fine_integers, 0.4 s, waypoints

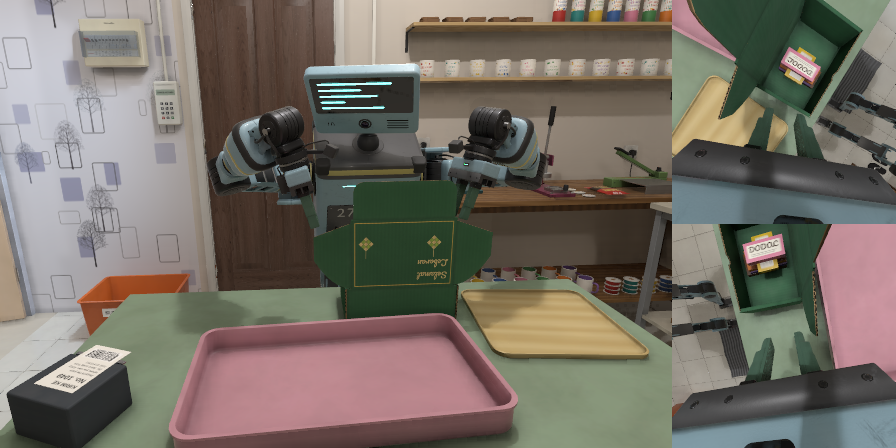R 605 -196 235, -1 28 -96, 100 1 -1, 30. L 583 139 235, 9 -31 -95, -96 -28 0, 30. Base. Camera 1501 -225 472, -96 8 -27, 9 100 -1
60514,-19618,23507,-20596,-20687,-2914,2978,58282,13881,23546,23308,-17567,3942,3031,0,0,0

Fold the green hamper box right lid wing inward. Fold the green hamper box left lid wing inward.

65030,-17141,24363,-20635,-20715,-2999,2978,64426,15953,24952,20946,-20191,3276,3031,21,12,-2
